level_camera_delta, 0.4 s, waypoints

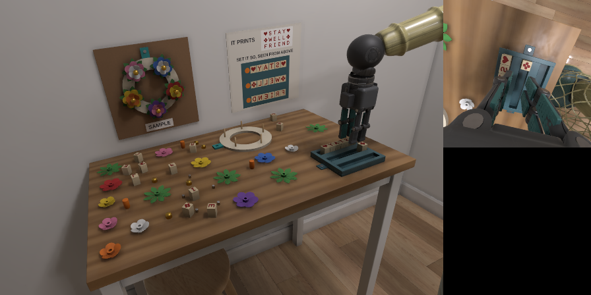R 352 379 745, -2 100 0, 36 1 -93, 28. Base. Camera 1235, -4 46 89, 100 9 0

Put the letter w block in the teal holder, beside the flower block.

R340488503497526510500 B500500500
